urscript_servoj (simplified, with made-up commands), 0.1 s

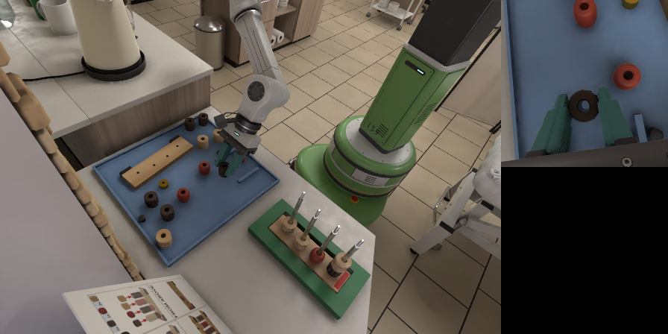R joints 48 78 -137 121 15 -55 -88, 782 72 781, 48 14 -86, 28 -96 0, 32. Torso joints 432. Base. Camera 1004 497 1366, -38 -52 -77, -88 47 11
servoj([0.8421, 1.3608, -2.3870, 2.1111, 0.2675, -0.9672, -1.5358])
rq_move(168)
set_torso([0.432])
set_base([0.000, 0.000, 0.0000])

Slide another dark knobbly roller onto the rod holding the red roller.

servoj([0.8253, 1.4494, -2.3285, 2.2216, 0.3531, -1.0259, -1.5209])
rq_move(194)
set_base([0.000, 0.000, 0.0001])
